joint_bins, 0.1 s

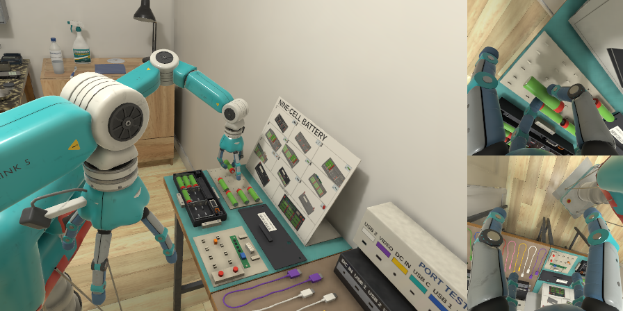R joints 151 75 -105 106 138 -99 -33, 344 -238 329, 0 0 -100, 0 100 0, 126, tips 0 -73 123, 72 0 123, 0 72 123, -72 0 123. L joints 106 83 -108 98 -72 73 56, 479 420 55, 1 1 -100, 89 45 1, 13, tips 0 13 123, 81 0 119, 0 -14 123, -80 0 119. Torso joints 306. Base. Camera 484 -544 699, 1 85 -53, 99 6 11

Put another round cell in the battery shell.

128 128 128 128 128 128 128 255 128 128 128 128 128 128 128 128 128 128 128 128 131 130 129 147 122 125 147 0 128 128 128 127 128 129 128 128 128 129 128 128 128 128 128 128
